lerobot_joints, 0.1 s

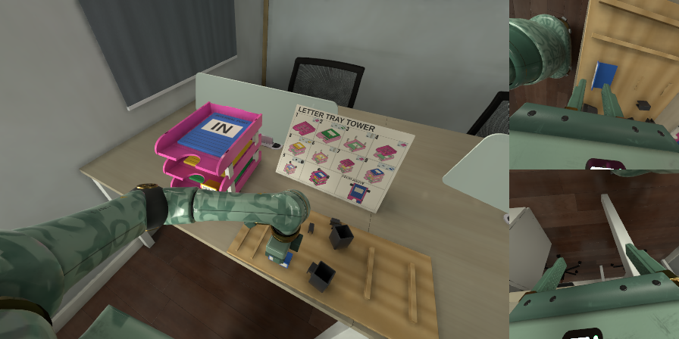R joints -45 -3 19 122 39 -59 -8, 169 -326 725, 41 0 -91, -2 100 -1, 110. L joints 57 20 -79 98 90 -111 14, 395 48 836, 0 0 -100, 99 -12 0, 30. Torso joints 364. Base. Head 20 44. Camera 134 28 1404, 68 25 -69, 34 -94 0
{"right_j1.pos": -45.1, "right_j2.pos": -2.8, "right_j3.pos": 19.0, "right_j4.pos": 122.4, "right_j5.pos": 39.0, "right_j6.pos": -58.8, "right_j7.pos": -8.3, "right_grip.pos": 100, "left_j1.pos": 56.6, "left_j2.pos": 19.6, "left_j3.pos": -79.2, "left_j4.pos": 97.8, "left_j5.pos": 89.6, "left_j6.pos": -111.2, "left_j7.pos": 13.6, "left_grip.pos": 27, "t1.pos": 363.7, "forward.pos": 0.0, "left.pos": 0.0, "turn_left.pos": 0.0, "pan.pos": 20.0, "tilt.pos": 44.0}

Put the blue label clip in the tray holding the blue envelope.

{"right_j1.pos": -45.1, "right_j2.pos": -2.8, "right_j3.pos": 19.0, "right_j4.pos": 122.4, "right_j5.pos": 39.0, "right_j6.pos": -58.8, "right_j7.pos": -8.2, "right_grip.pos": 100, "left_j1.pos": 54.0, "left_j2.pos": 18.5, "left_j3.pos": -79.3, "left_j4.pos": 93.8, "left_j5.pos": 85.0, "left_j6.pos": -107.4, "left_j7.pos": 9.0, "left_grip.pos": 27, "t1.pos": 363.6, "forward.pos": 0.0, "left.pos": 0.1, "turn_left.pos": 0.0, "pan.pos": 19.9, "tilt.pos": 44.1}
